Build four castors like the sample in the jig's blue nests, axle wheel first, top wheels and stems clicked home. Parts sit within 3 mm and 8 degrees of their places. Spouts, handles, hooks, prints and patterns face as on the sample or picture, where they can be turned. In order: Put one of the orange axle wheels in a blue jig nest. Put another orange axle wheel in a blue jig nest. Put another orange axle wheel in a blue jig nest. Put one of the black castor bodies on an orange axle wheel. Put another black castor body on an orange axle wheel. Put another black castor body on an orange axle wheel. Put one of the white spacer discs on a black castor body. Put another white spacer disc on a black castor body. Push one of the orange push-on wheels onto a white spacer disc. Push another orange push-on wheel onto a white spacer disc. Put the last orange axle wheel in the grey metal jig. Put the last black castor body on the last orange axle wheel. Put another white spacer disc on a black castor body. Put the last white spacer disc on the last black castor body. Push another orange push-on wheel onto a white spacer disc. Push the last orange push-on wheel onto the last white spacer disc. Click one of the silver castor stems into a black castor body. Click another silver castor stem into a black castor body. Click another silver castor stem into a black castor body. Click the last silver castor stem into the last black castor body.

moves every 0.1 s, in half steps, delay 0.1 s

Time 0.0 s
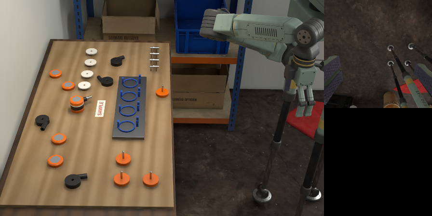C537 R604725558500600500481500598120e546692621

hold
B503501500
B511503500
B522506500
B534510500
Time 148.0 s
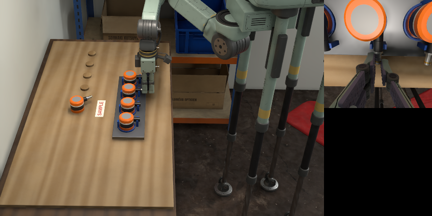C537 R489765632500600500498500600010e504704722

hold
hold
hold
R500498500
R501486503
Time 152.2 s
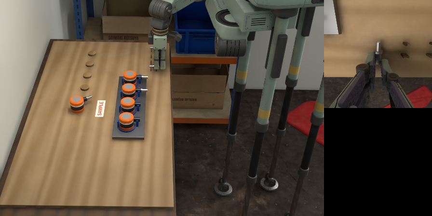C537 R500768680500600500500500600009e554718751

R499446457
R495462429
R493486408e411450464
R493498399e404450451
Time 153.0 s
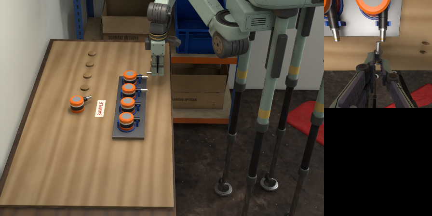C537 R497758649500600501500499600009e524699735

R494502397e400506416
R493500395e405510407
R493504399e423504407
R493512408
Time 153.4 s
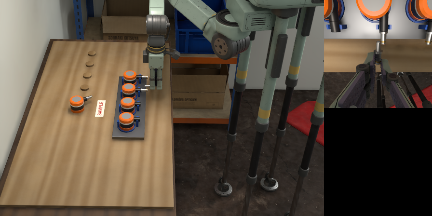C537 R496758627500600501500499600009e501700717

R494524420
R497530452
R497528483
R499518497
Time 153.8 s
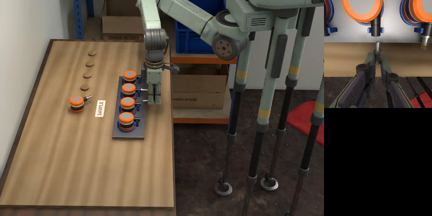C537 R495763611500600501500499600009e491700701

hold
hold
hold
hold
R495500502500498500500
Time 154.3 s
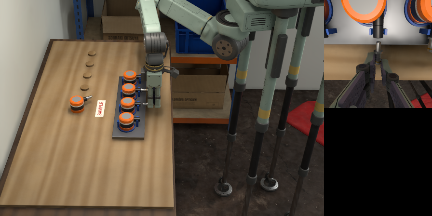C537 R495765610500600500500500600009e491701701

R490500502
R488500501500498500500
R487500500500498500500
R485500499500498500500
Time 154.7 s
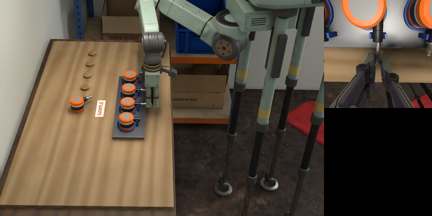C537 R493765611500600500498500600009e491701701

R482500500500498500500
R485500499
R489500499
R491500500
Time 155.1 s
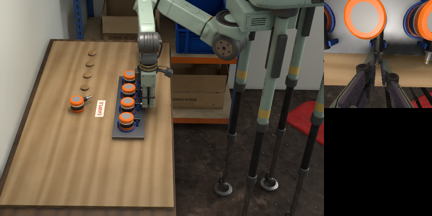C537 R490765610500600500497500600009e490702701

R491500500
hold
hold
R498500499
R500500500499500502514
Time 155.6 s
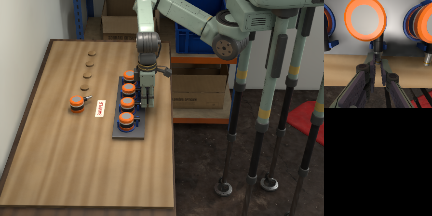C537 R489765611501600500497500600009e490702701

hold
hold
hold
R500498500
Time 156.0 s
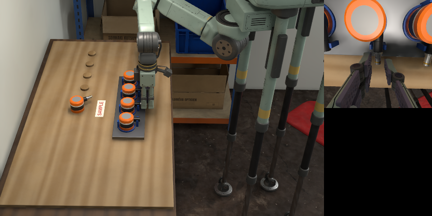C537 R489765611500600500497500600023e490702701

R502486501
R502474510
R503470544
R507474581
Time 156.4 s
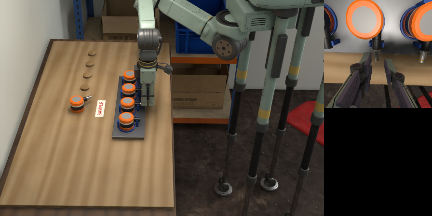C537 R489761612500600500497500600023e491701702

R510484609
R511496621501502498500
R512500628
R513500629
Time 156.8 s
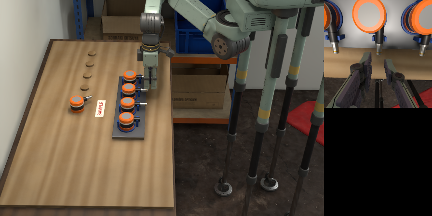C537 R491759636500600499498501600023e504704722

R513500626e611536591
R512502628e623532581
R512502632503502499500e640508568
R512500628e641502553
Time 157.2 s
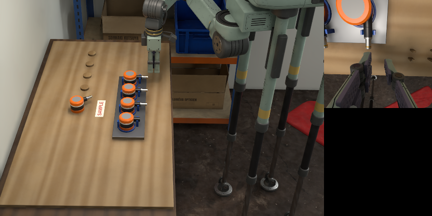C537 R494759663500600499498501600023e528713742

R513500626e643492536
R511500630e633504524
R511500630502502501500e626498510
R511502630e615502502
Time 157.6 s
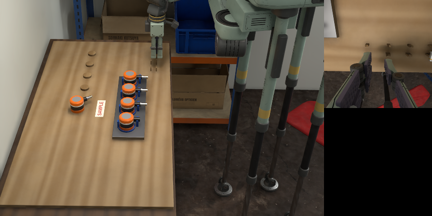C537 R497758690500600499499501600023e558713751

R511504616e588510498
R509508602
R505514573
R502516541
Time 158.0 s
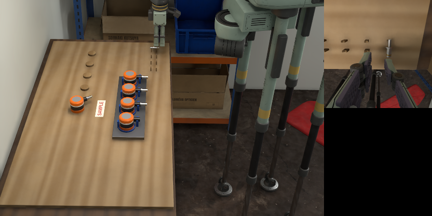C537 R499760714500600499500501600023e579716751

R499512515
hold
hold
R500500500
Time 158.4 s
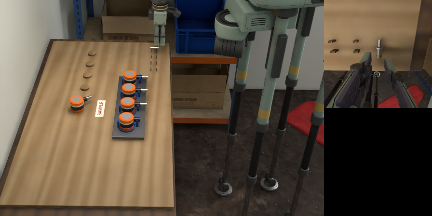C537 R499762717500600500500500600023e581719751

hold
R501508503
R501516503
R501526503
R501532503
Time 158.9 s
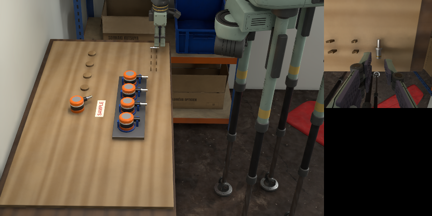C537 R499763717500600500500500600023e582719751

R502528501
R500516500
R500508500
hold
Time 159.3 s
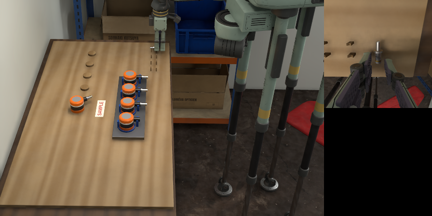C537 R500769717500600500500500600023e582722751

hold
R500498500500500500477
hold
R500500500
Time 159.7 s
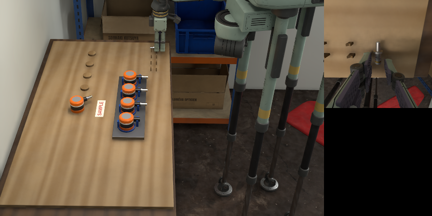C537 R500769717500600500500500600022e582723751

hold
hold
hold
hold
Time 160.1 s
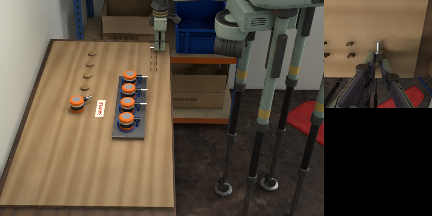C537 R500769717500600500500500600010e582723751

hold
hold
hold
R500486500
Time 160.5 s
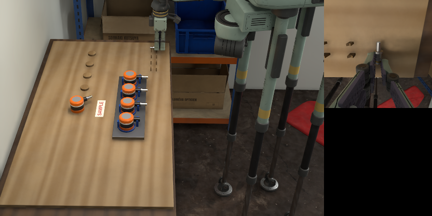C537 R500769717500600500499500600009e582723751

R500470496
R498452472
R497448441
R497464405e448452497
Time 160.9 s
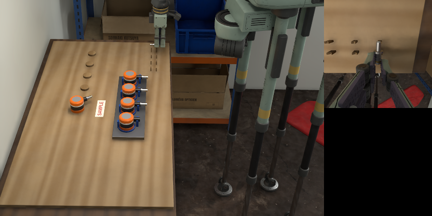C537 R499763715500600500500500600009e581719751

R496488385e433456496
R496498371e414458494
R496502371e404458487
R496502369e393452477
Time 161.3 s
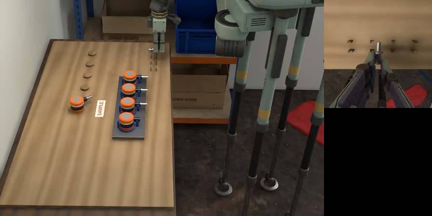C537 R498758692500600501500499600009e567709750

R496500369e385454467
R496500369e366480460
R497502368e359488447
R495502369e353498431
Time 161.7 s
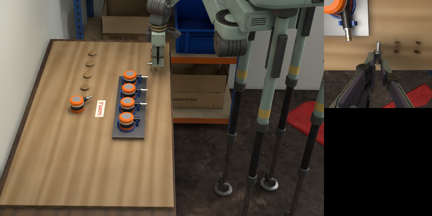C537 R498758665500600501500499600009e541700743

R496500371e359504419
R495500369e362514404
R496500371e381500392
R496500371e392510383
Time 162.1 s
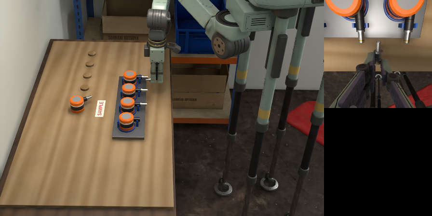C537 R497759637500600501500499600009e510700726

R496500371e407512375
R495502369
R496502371
R496510385e454510384
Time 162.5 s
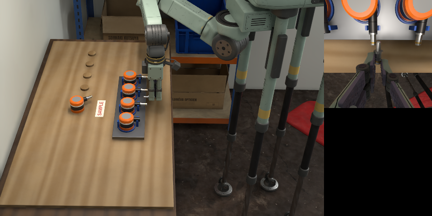C537 R496759609500600501500499600009e490700699

R496520403e458536402
R496530440e473538440
R497532474
R498520495
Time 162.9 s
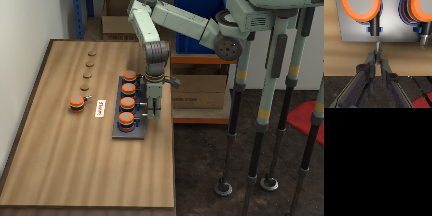C537 R495762589500600501500499600009e482704678

hold
R499502502
hold
hold
hold
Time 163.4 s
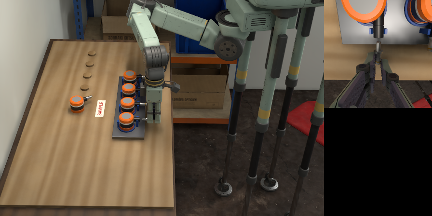C537 R495765588500600500500500600009e481706678

R495500502
R488500501500498500500
R487500500500496500500
R487500500500496500500
R485500499
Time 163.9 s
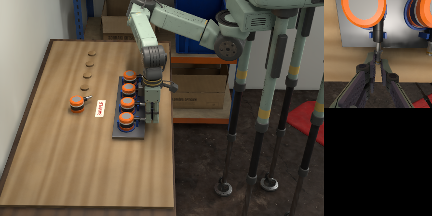C537 R493765588500600500498500600009e481706678

R482500500500498500500
R485500499
R488500501
R491500500
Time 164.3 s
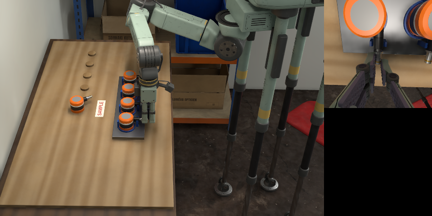C537 R490765589500600500497500600009e481707679

R491500500
hold
hold
R498500499
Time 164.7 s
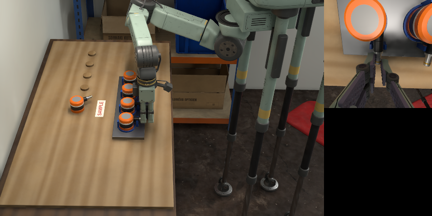C537 R489765589501600500496500600009e481707679

R500500500499500502514
hold
R500500500
hold
hold
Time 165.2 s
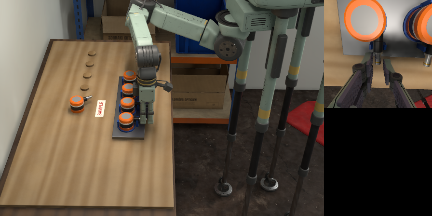C537 R489765589500600500496500600022e481707679

hold
R500498500
R500488500
R500474500
R500450500
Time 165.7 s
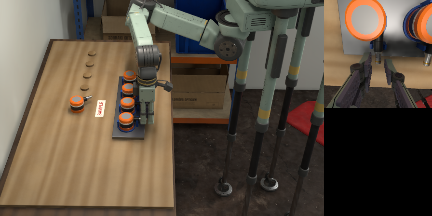C537 R489764589500600500496500600023e481707679

R504430500
R522426500
R538428500503500499537
R533430500
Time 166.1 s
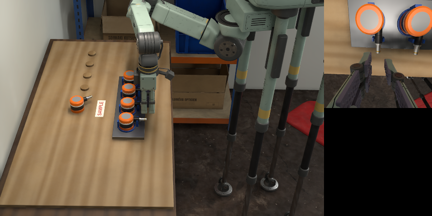C537 R491751589500600499496501600023e483701678

R519430498500500500500
R507442499
R502464501
R500484500
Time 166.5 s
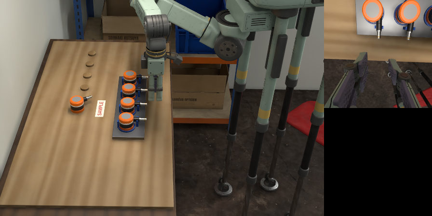C537 R496737588500600500496500600042e486694677

hold
hold
hold
hold
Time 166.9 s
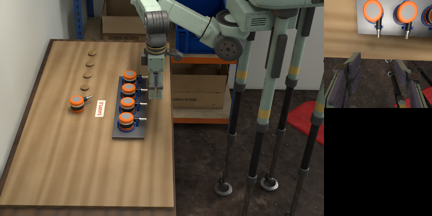C537 R496735588500600500496500600060e486693676

hold
hold
hold
hold
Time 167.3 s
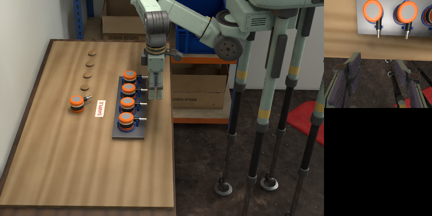C537 R496735588500600500496500600060e486693676

hold
hold
